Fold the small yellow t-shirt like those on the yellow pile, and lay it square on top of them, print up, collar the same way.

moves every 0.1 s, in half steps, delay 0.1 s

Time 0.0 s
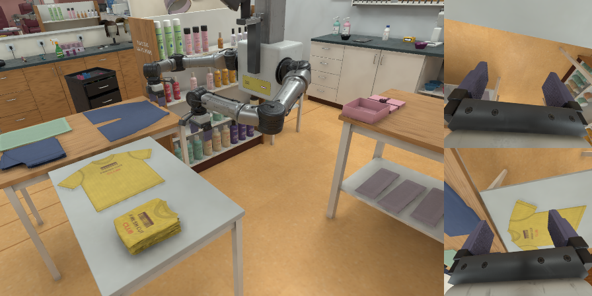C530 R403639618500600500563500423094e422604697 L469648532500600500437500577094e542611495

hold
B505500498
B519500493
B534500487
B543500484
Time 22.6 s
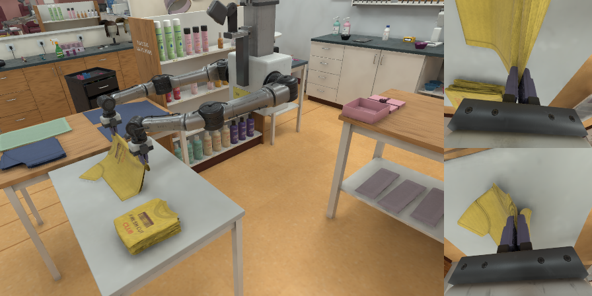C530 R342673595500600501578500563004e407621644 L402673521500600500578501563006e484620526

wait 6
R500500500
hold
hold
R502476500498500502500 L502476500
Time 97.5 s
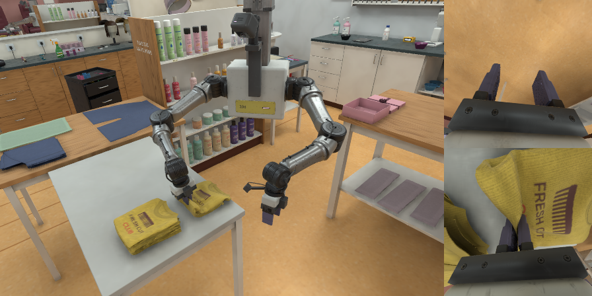C530 R455700482511599509577486562006e421639553 L539689443492599488553514584057e604638502

R451502532500510500500e461490535 B500500525
R454502531500510500500 B500500525
R453500531500510500500 B500500525
R452500533500510500500 B500500525
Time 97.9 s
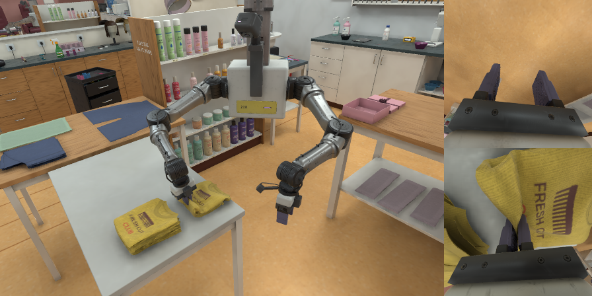C530 R455700482512599508577486562006e418638552 L551689443493599488546514587057e612638506

R451500534500510500500 B500500525
R450500534501510502500 B500500526
R450500533501510502500 B500500526
R450500533500510500500 B500500526
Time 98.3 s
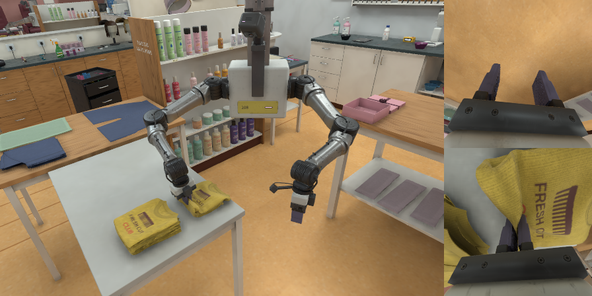C530 R454700482511599509577486562006e415637550 L564689444494599487540514591057e620638512

R450498534500512500500 B500500527
R451500535500512500500 B500500527
R450500534500510500500 B500500527
R449500533500510500500 B500500526
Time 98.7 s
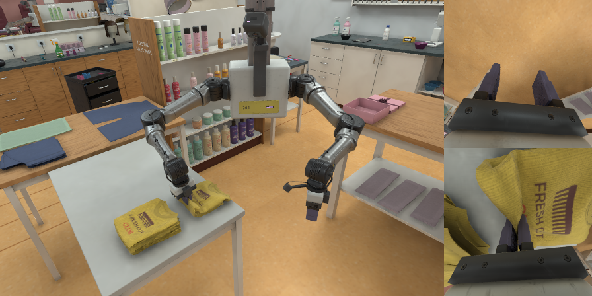C530 R454700482511599509578486561006e412637549 L577689447495599487533514593057e628638518

R448500535500510500500e464486542 B500500526
R448500536500510500500 B500500527
R449500534500512500500 B500500527
R451500534500512500500 B500500527
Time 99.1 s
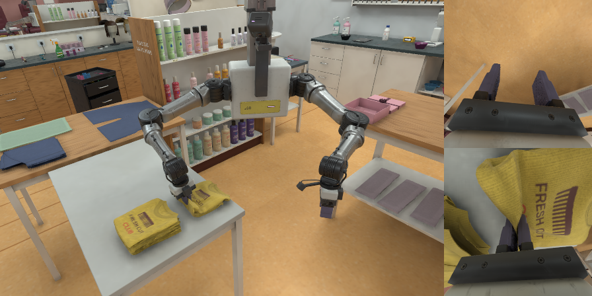C530 R454700482511599509577486562006e410634548 L590689450496599487526514596057e635638525

R451500535500510500500 B500500526
R448500535500510500500 B500500526
R450500533500510500500 B500500526
R452500533500510500500 B500500527
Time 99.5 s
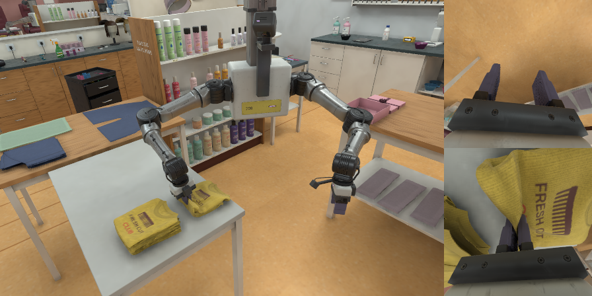C530 R454700482512599508577486562006e408633547 L603689454497599486518514597057e642638533

R451500534501510502500 B500500527
R451500533500512502500 B500500526
R452500532500512500500 B500500525
R452500533500510500500 B500500525
